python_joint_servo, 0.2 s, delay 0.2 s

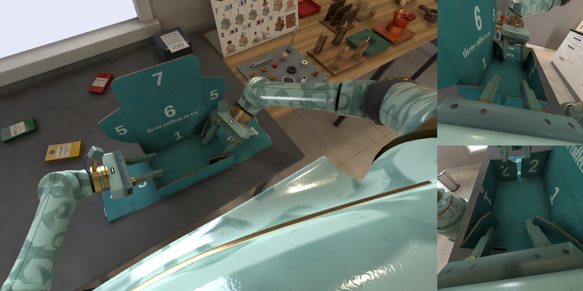R joints 37 49 -63 87 128 -66 -73, 384 -169 36, -12 75 -65, 99 17 1, 65. L joints 20 18 -32 83 114 -77 -62, 401 3 73, -4 -94 -34, -100 4 0, 44. Torso joints 372. Base. Head -30 61. Camera 110 -32 611, 42 -24 -88, -49 -87 0
right.servo_j([0.651, 0.860, -1.104, 1.526, 2.227, -1.154, -1.272])
right.gripper.move(0.065)
left.servo_j([0.347, 0.312, -0.564, 1.454, 1.987, -1.339, -1.087])
left.gripper.move(0.044)
torso.move(0.372)
base.move(0.000, 0.000, 0.000)
head.move(-0.517, 1.067)

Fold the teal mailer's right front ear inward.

right.servo_j([0.594, 1.102, -1.079, 1.742, 2.107, -0.903, -0.981])
right.gripper.move(0.026)
left.servo_j([0.344, 0.308, -0.566, 1.438, 1.979, -1.340, -1.097])
left.gripper.move(0.045)
